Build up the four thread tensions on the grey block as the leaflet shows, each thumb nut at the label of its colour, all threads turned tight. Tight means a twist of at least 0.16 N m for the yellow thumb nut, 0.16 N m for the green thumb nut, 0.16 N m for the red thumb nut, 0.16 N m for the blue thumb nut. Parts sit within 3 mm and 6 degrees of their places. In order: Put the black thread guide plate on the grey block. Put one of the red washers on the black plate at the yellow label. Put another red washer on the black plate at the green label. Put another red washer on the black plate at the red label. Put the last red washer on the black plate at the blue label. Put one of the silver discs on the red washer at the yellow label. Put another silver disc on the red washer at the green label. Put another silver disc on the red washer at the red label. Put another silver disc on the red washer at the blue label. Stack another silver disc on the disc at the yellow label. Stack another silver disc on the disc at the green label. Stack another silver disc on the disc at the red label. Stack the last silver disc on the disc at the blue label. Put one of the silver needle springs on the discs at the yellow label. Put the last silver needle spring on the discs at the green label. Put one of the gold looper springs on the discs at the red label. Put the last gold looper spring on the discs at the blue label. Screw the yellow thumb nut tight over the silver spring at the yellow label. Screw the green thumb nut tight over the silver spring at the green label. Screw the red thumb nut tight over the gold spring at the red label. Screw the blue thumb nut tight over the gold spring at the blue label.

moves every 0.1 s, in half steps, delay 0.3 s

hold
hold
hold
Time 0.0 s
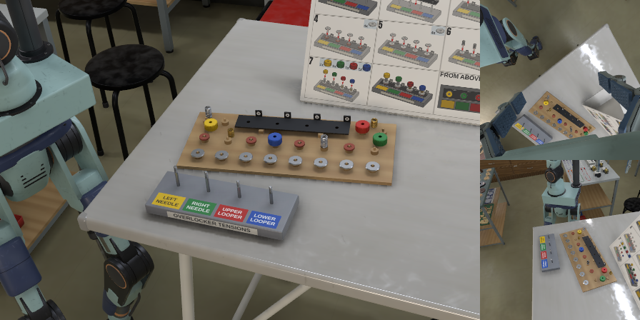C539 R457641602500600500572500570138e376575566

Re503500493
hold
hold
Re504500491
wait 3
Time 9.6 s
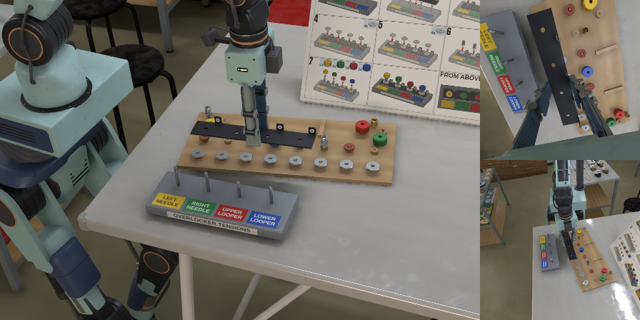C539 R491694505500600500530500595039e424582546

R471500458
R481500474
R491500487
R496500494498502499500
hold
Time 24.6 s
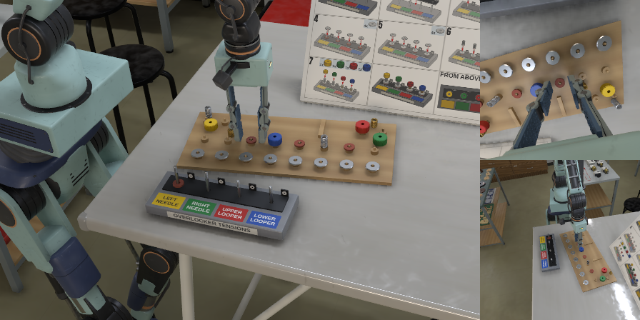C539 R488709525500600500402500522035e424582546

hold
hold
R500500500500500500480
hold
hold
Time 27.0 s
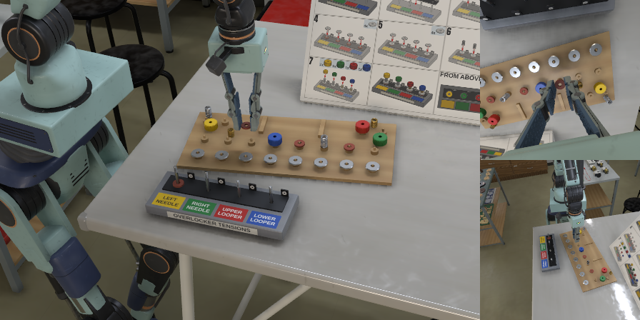C539 R486698521501600500403501523020e418580547

R453496407500510500500
R457498418500508500500
R463500432499508502500
R473500450
R484500468497504501500
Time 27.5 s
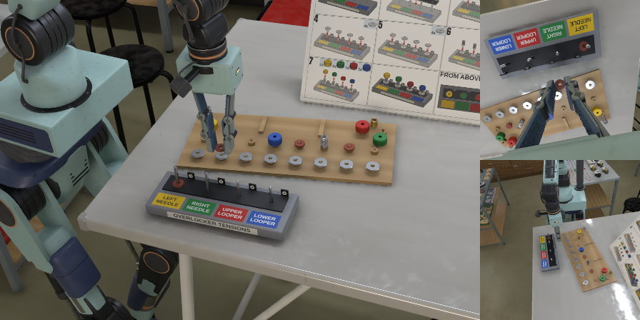C539 R474695498501600501405500532020e413579543

R492500483
hold
R499500497
hold
hold
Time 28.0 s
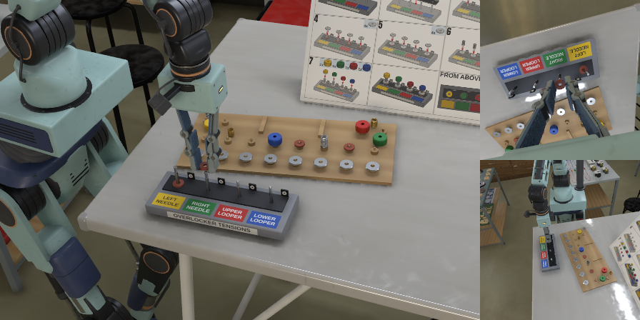C539 R469695488500600500406500535020e413579539

hold
R500506500
R500514500
R500518500
R502522501
R500530500
R499540502
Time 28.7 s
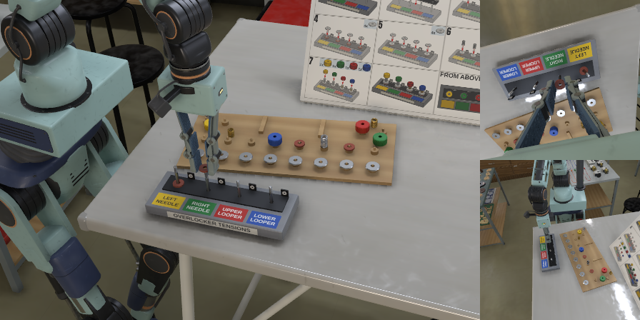C539 R468696488500600500406500535020e414580539

R500538500
R500530500
R500520500
R500512500
hold
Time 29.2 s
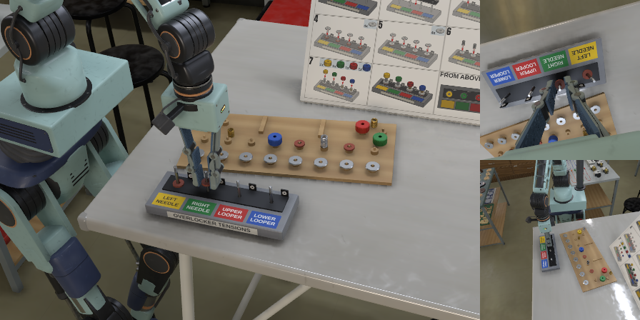C539 R469705488500600500406500535020e417582536

hold
R500500500500500500510
R500500500500500500507
hold
hold
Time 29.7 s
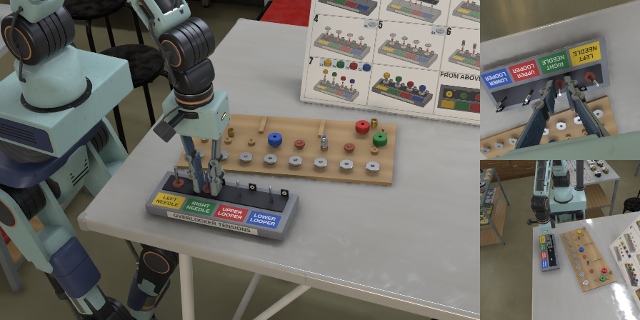C539 R469708488500600500406500535020e418582535

R500500500
R500488500
R500474500500500500508
R500458500
R502450501
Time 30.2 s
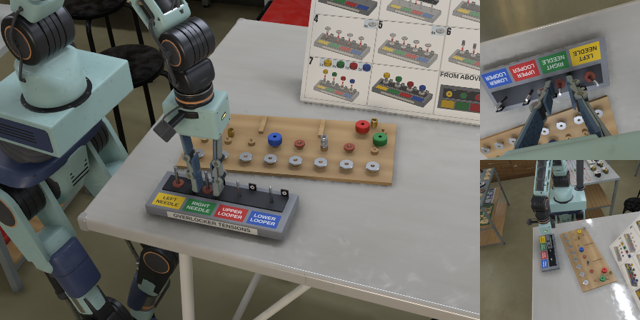C539 R469707488500600500406500535027e418582535

R512454508
R525464518502498501500
R542480533502496501500
R560492546500494500500
R573502556500492500500
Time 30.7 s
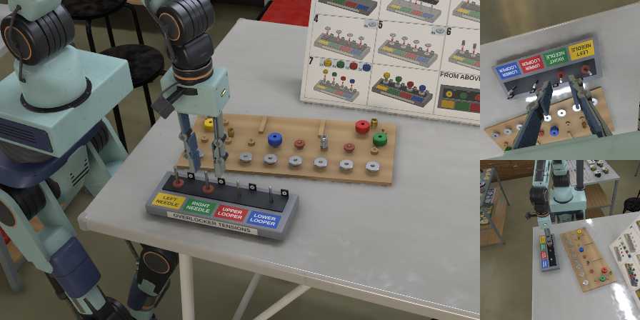C539 R470697488500600499406500535035e414580539

R583508563500492500500
R587516565500492500500
R585520564501492498500e555522510
R580522560501492498500
R575524557501492498500
